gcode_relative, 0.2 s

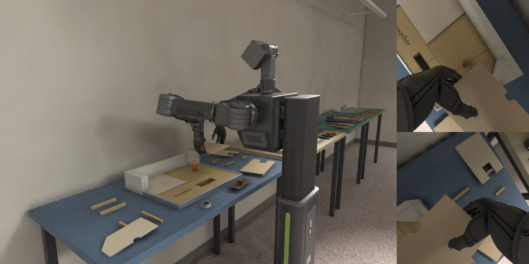R 487 -186 134, -12 71 -70, 10 -69 -72, 61, tips 13 3 105, 18 77 106, 3 76 105, -10 77 102, -23 78 91. L 466 -42 137, 10 -79 -61, 11 -60 79, 62, tips 13 -2 105, 17 -76 105, 3 -77 105, -10 -77 102, -23 -78 90. Base. Camera -541 1160 527, 64 -74 -19, -76 -65 -2

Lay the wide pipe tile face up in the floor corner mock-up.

T1 G91 G1 X-17.5 Y20.4 Z-0.9 A0.7 B0.3 C-9.6 S60.9
T1 M100 (index) -1.1 -0.1 -0.1
T1 M100 (ring) -1.0 0.1 -0.1
T2 G91 G1 X7.1 Y19.1 Z-1.1 A0.0 B0.1 C-9.6 S62.2
T2 M100 (index) 1.1 -0.9 -0.1
